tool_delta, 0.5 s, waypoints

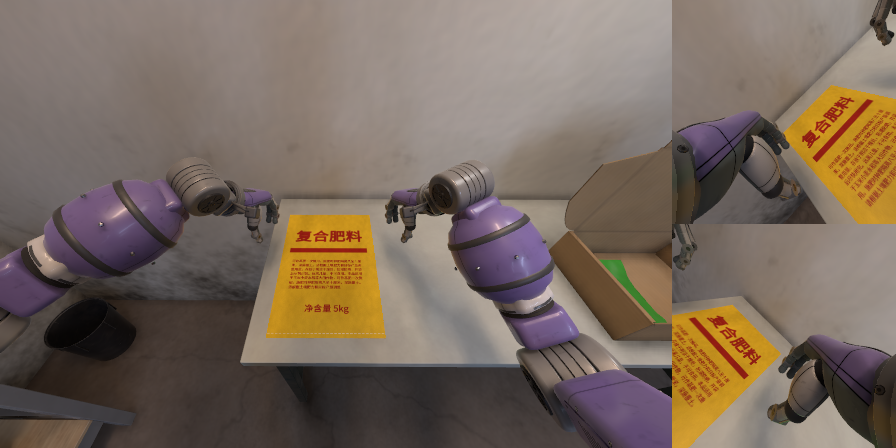R 151 422 396, 0 100 0, -26 0 97, 49, tips 15 15 125, 24 79 126, 6 79 125, -10 40 66. L -170 423 396, 0 100 0, -26 0 -97, 49, tips 15 -15 125, 24 -79 125, 6 -79 126, -10 -40 66. Base. Head 0 46. Camera 1385, 0 72 70, 100 0 0

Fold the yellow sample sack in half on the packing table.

R500500500t500499500i500500500m500500501r500500499 L500500500500500500501t500500500i500501500m500500500r500500500 B508527500
